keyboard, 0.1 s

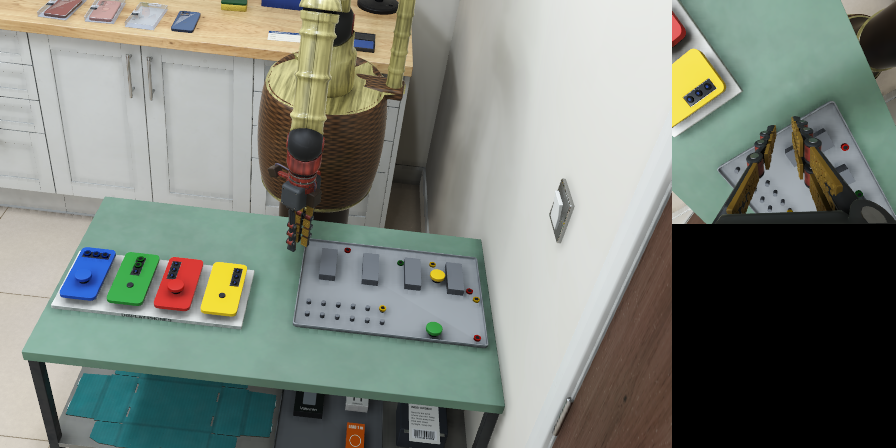R 9 1131 1356, -1 100 -1, 55 1 83, 25. Base. Camera 1220, 6 62 78, 100 -9 0

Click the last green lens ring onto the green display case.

> d25 w3 q3
